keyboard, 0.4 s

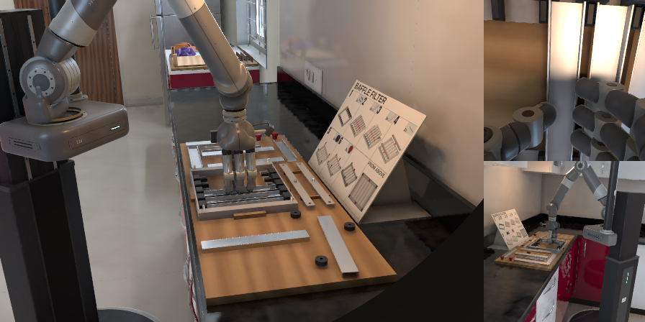R -27 530 1222, 1 100 0, 18 -1 -98, 16, tips 0 -20 176, 30 19 178, 0 19 178, -30 18 178. Base. Camera 586, -1 36 93, 100 3 0

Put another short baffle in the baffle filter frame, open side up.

> a4 r31 w8 q3 z2 thumb 0 -1 0 index 0 1 0 middle 0 1 0
